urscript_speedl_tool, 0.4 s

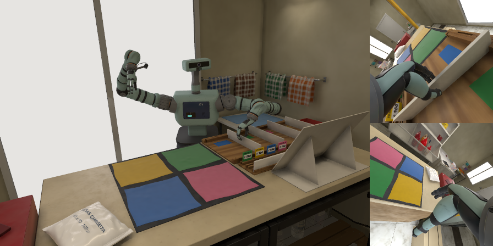R -302 241 1388, 0 100 0, -8 0 -100, 81, tips 13 -10 103, 18 89 104, 3 90 105. L 311 543 1353, -2 100 -1, 89 2 46, 24, tips 12 -21 105, 18 -57 106, 4 -57 106. Base. Camera 589, -2 31 95, 100 5 0

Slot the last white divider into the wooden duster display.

speedl(in_tool([0.000, 0.000, 0.000, 0.00, 0.00, 0.00]), a=5) # right
rq_move(0) # right
set_thumb([0.000, 0.000, 0.000]) # right
set_index([0.000, 0.000, 0.000]) # right
set_middle([0.000, 0.000, 0.000]) # right
speedl(in_tool([0.000, -0.001, -0.050, 0.00, 0.00, 0.00]), a=5) # left
rq_move(178) # left
set_thumb([0.000, 0.000, 0.000]) # left
set_index([0.000, 0.000, 0.000]) # left
set_middle([0.000, 0.000, 0.000]) # left
set_base([0.000, 0.000, 0.000])
